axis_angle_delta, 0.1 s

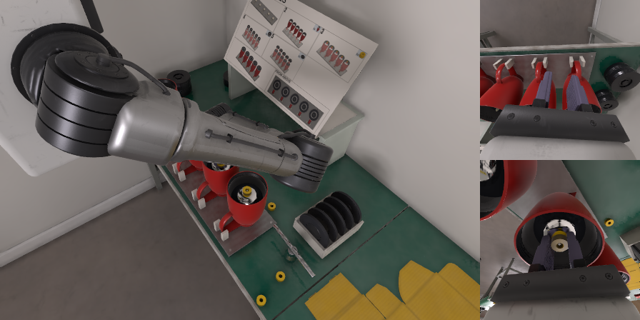R 330 -43 949, 0 0 -100, 86 -51 0, 26. L 169 330 1000, 0 0 -100, 23 97 0, 28. Base. Camera 22 -568 1691, 37 51 -78, 81 -59 0

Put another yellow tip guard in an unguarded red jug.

right position: 0.0 0.0 0.0; gripper: 4.1
left position: 0.0 0.0 0.0
